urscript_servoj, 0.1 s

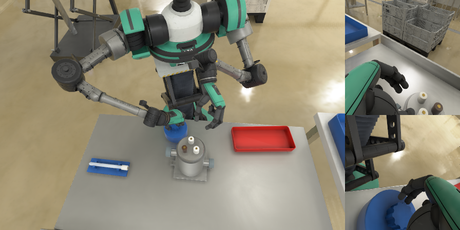R joints 104 63 -123 122 -62 49 104, 314 -134 81, 0 1 -100, -42 91 1, 54, tips 14 12 124, 24 81 125, 6 81 125, -10 40 66, -22 39 60. L joints 53 13 -53 127 6 -107 108, 462 -53 295, 37 -56 -74, -83 -56 0, 34, tips 15 -22 124, 24 -72 125, 7 -72 125, -10 -40 66, -22 -39 60. Torso joints 246. Base. Camera 775 -201 870, -55 8 -83, 26 96 -8
servoj([1.8165, 1.0937, -2.1537, 2.1296, -1.0829, 0.8482, 1.8072]) # right
rq_move(111) # right
set_thumb([0.014, 0.012, 0.124]) # right
set_index([0.024, 0.081, 0.125]) # right
set_middle([0.006, 0.081, 0.125]) # right
set_ring([-0.010, 0.040, 0.066]) # right
set_little([-0.022, 0.039, 0.060]) # right
servoj([0.9225, 0.2283, -0.9259, 2.2230, 0.0969, -1.8659, 1.8832]) # left
rq_move(165) # left
set_thumb([0.015, -0.022, 0.124]) # left
set_index([0.024, -0.072, 0.125]) # left
set_middle([0.007, -0.072, 0.125]) # left
set_ring([-0.010, -0.040, 0.066]) # left
set_little([-0.022, -0.039, 0.060]) # left
set_torso([0.246])
set_base([0.000, 0.000, 0.0000])

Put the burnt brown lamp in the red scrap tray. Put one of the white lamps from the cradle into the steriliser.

servoj([1.8744, 1.1274, -2.1013, 2.1471, -1.0256, 0.9695, 1.7649]) # right
rq_move(133) # right
set_thumb([0.015, 0.017, 0.124]) # right
set_index([0.024, 0.076, 0.125]) # right
set_middle([0.007, 0.076, 0.125]) # right
set_ring([-0.010, 0.040, 0.065]) # right
rq_move(164) # left
set_ring([-0.010, -0.040, 0.067]) # left
set_little([-0.021, -0.039, 0.060]) # left
set_base([0.000, 0.000, -0.0001])
